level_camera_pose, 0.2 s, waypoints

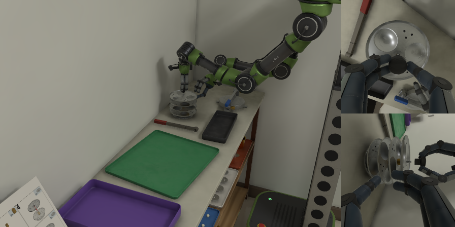R 166 849 1988, -69 26 -67, -19 -97 -18, 20, tips 0 -40 146, 12 -3 139, -12 -3 139. L 85 798 1912, 0 100 0, -5 0 100, 25, tips 0 22 145, 12 -21 146, -12 -19 146. Base. Camera 964, 1 45 89, 100 -2 0
R541712747431526433481403482020t500500500i500500500m500500500 L521699728500600500495500600025t500500500i500500500m500500500 B500500500

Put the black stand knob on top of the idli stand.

Rt500499500 L521699728500600500477500597010t500488496i500510497m500509497
